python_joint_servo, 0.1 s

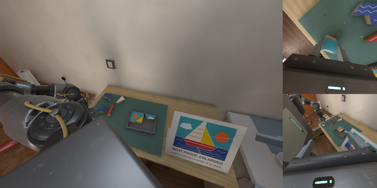R joints 133 51 -123 144 -2 13 -77, 323 -59 1398, -9 91 -41, 100 9 0, 110. L joints 88 117 -123 120 -59 -16 -16, 121 596 995, 0 1 -100, 97 -24 0, 47. Torso joints 929. Base. Camera 107 61 1632, 51 54 -67, 73 -69 0
right.servo_j([2.317, 0.888, -2.150, 2.509, -0.036, 0.232, -1.352])
right.gripper.move(0.110)
left.servo_j([1.544, 2.042, -2.143, 2.086, -1.031, -0.279, -0.279])
left.gripper.move(0.047)
torso.move(0.929)
base.move(0.000, 0.000, 0.000)

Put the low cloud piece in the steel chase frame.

right.servo_j([2.320, 0.887, -2.148, 2.505, -0.036, 0.236, -1.346])
left.servo_j([1.514, 1.989, -2.049, 2.207, -1.119, -0.338, -0.359])
left.gripper.move(0.037)
torso.move(0.927)
